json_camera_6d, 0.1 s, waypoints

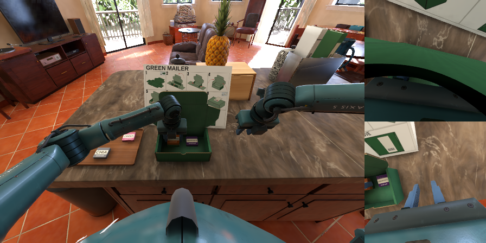R 234 38 517, 0 46 89, 100 -1 1, 30. L -39 78 612, 0 60 80, 100 0 0, 55. Base. Head 0 43. Camera 509, 0 -73 -68
{"right": {"position": [0.234, 0.038, 0.517], "rotation": [-0.009, -0.890, 0.455, 1.000, -0.006, 0.008], "gripper": 0.030}, "left": {"position": [-0.039, 0.078, 0.612], "rotation": [-0.004, -0.797, 0.604, 1.000, -0.003, 0.004], "gripper": 0.055}, "base": [0.000, 0.000, 0.000], "head": [-0.001, 0.752]}

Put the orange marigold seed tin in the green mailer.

{"right": {"position": [0.234, 0.038, 0.517], "rotation": [-0.008, -0.892, 0.452, 1.000, -0.006, 0.007], "gripper": 0.030}, "left": {"position": [-0.040, 0.078, 0.612], "rotation": [-0.012, -0.801, 0.599, 1.000, -0.010, 0.007], "gripper": 0.051}, "base": [0.000, 0.000, 0.000], "head": [0.001, 0.751]}
